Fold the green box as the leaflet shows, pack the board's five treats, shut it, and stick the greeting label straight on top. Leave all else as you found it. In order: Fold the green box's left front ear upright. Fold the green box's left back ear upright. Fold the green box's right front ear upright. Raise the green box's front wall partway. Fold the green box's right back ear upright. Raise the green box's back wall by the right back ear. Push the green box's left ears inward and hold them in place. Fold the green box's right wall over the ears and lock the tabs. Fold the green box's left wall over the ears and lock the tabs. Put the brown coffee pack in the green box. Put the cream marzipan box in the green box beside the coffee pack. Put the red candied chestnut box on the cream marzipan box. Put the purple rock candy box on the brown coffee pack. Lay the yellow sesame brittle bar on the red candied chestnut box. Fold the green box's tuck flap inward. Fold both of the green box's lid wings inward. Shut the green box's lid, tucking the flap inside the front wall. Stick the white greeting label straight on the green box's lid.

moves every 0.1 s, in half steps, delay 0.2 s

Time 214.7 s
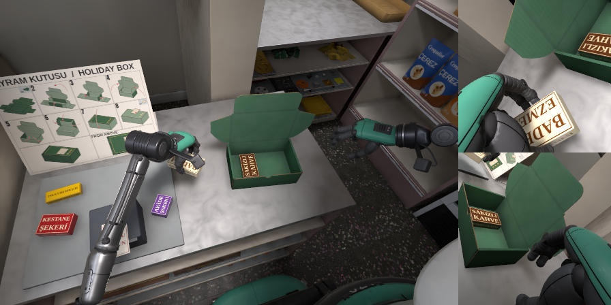C554 R597636355476596515418472550046t515517624i524577626m506577625r490540566l479539560e684567281 L483646347499600500458499409050t515487624i524422625m506422625r490457556l478458551e455619248

L603504526500546500500
L599504525500540500500
L597502524501536498500
L598504522501534498500
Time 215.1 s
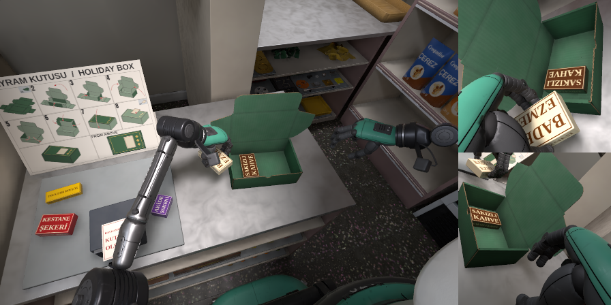C554 R597636355476596515418472550046t515517624i524577626m506577625r490540566l479539560e684567281 L504647353499600500426499433050t515487624i524422625m506422625r490457556l478458551e463619261

L598504522502534501500
L599504525502536501500
L599502525500536500500
L597502524501536498500
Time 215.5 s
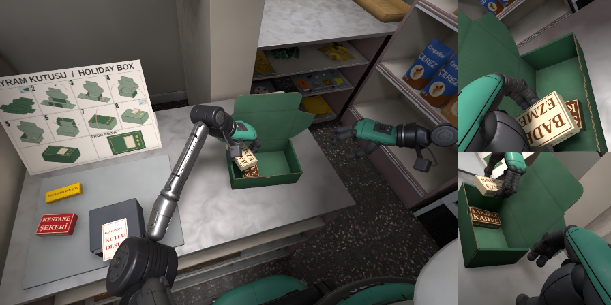C554 R597636355476596515418472550046t515517624i524577626m506577625r490540566l479539560e684567281 L524648358500600499411499454050t515487624i524422625m506422625r490457556l478458551e474618273

L597504524503534499500
L577502517502528501500t502485498
L540500507
L508498503
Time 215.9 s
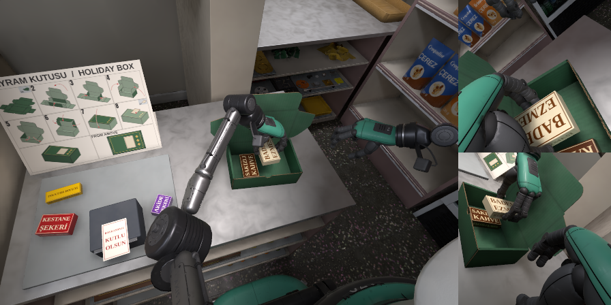C554 R597636355476596515418472550046t515517624i524577626m506577625r490540566l479539560e684567281 L544650363500600499402500479050t515487624i524422625m506422625r490457556l478458551e490613285

hold
L498498499
L500516500
L500546500
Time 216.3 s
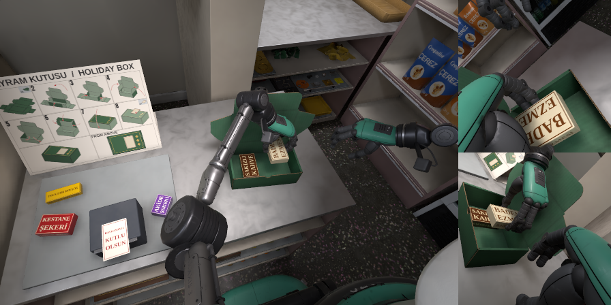C554 R597636355476596515418472550046t515517624i524577626m506577625r490540566l479539560e684567281 L550650364499600500401499485050t516487624i524422625m506422625r490457556l478458551e494611288

L500570500
L500578500
L500570500
L500554500
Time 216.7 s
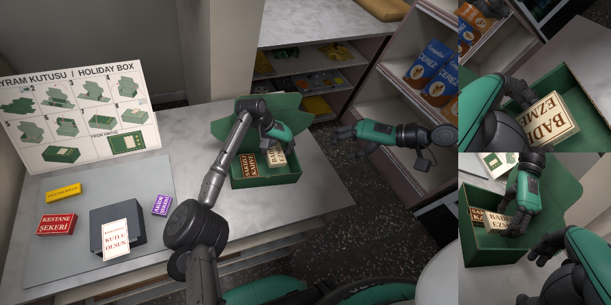C554 R597636355476596515418472550046t515517624i524577626m506577625r490540566l479539560e684567281 L550658364500600500401499485050t516487624i524422625m506422625r490457556l478458551e496613287

L500536500
L500524500t500485498
L500512500
L500504500
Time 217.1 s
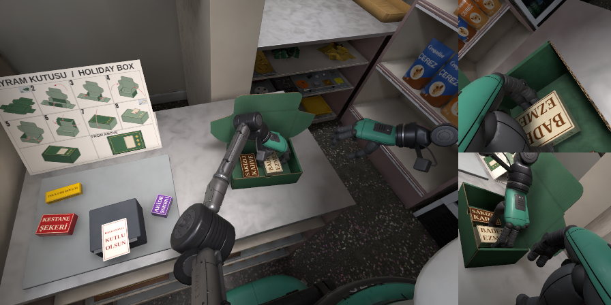C554 R597636355476596515418472550046t515517624i524577626m506577625r490540566l479539560e684567281 L549670364500600499401499485050t516487624i524422625m506422625r490457556l478458551e499616286

hold
hold
Lt500488499i499506500m500506499
Lt500496500i500502500m500502500
Lt500501500i500499500m500499500
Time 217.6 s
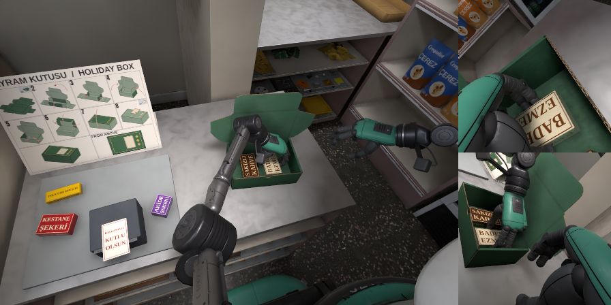C554 R597636355476596515418472550046t515517624i524577626m506577625r490540566l479539560e684567281 L550672364500600500401499485050t515487624i524422625m506422625r490457556l478458551e499616286

Lt500501500i500499500m500499500
Lt500502500i500498500m500498500
Lt500502500i500497500m500498500
Lt500505500i500494500m500494500r500501501l500501501
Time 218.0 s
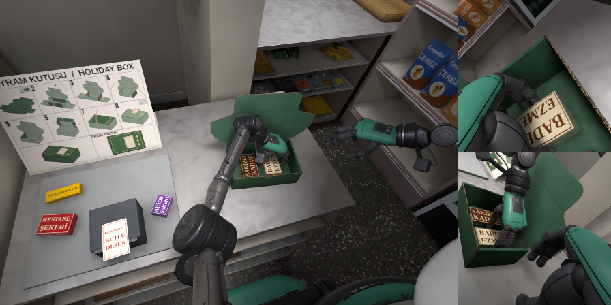C554 R597636355476596515418472550046t515517624i524577626m506577625r490540566l479539560e684567281 L550672364500600500401499485054t515489624i524421625m507421625r490457556l478458551e499616286

Lt500508500i500490500m500490500r500501502
Lt500506500m500491500r500502506l500502503
Lr500501504l501502506
Lr500501507l500501504
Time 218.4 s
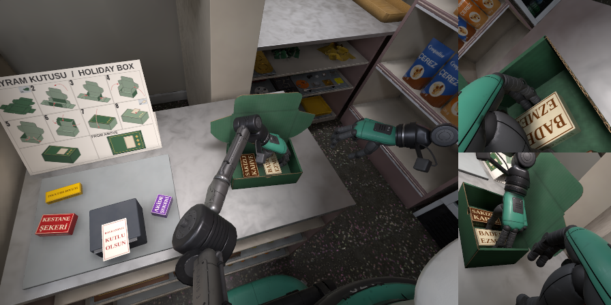C554 R597636355476596515418472550046t515517624i524577626m506577625r490540566l479539560e684567281 L550672364500600500401500485065t515494624i524414626m507415626r490458557l478459552e499616286

L501500498l500500503
Lt500501500r500501503l500500502
Lr500500502
L500496500m500499500
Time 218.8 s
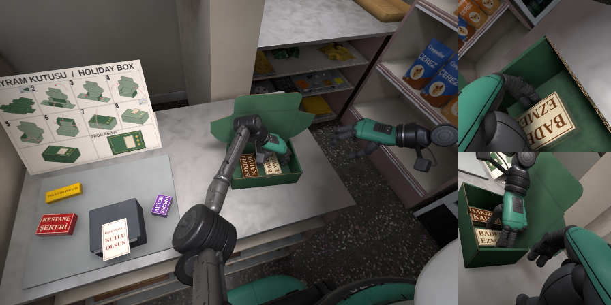C554 R597636355476596515418472550046t515517624i524577626m506577625r490540566l479539560e684567281 L549672364500600500401499485072t515497624i524410625m507410626r490459564l478460557e499616285

L500482500r500500501l501500501
L500460500m500498499
L500426500
L495402496
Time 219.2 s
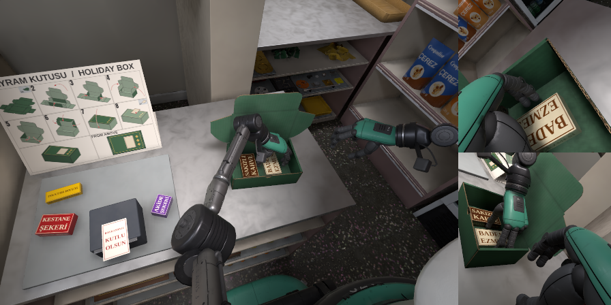C554 R597636355476596515418472550046t515517624i524577626m506577625r490540566l479539560e684567281 L550668364500600500401500485073t515497624i524410625m506409625r490460566l479460559e498616286

L469404485500492500500m500501500e447488495
L437426475498482499500
L403456463498474499500
L386478456498468499500
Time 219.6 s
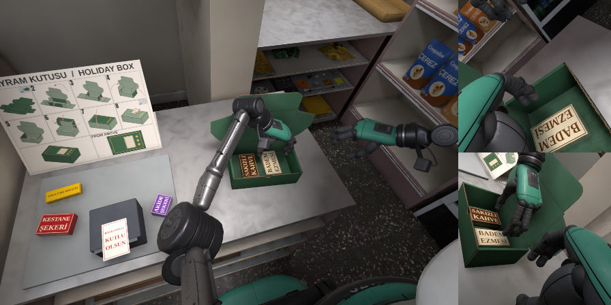C554 R597636355476596515418472550046t515517624i524577626m506577625r490540566l479539560e684567281 L546651362499600501402499481074t515497624i524410625m507409625r490460566l479460559e493613286

L377492451498466499500
L377494451498466499500
L377494452498466499500
L377494452498466499500
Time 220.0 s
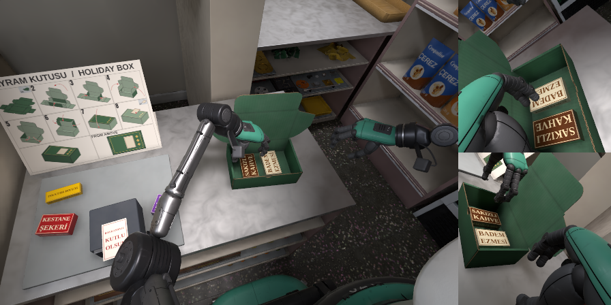C554 R597636355476596515418472550046t515517624i524577626m506577625r490540566l479539560e684567281 L523646354500600501408500460073t515497624i524410625m506409625r490460566l479460559e474618273

L375494452498464499500
L377494452498464499500
L377496452497466501500
L376498454497466501500
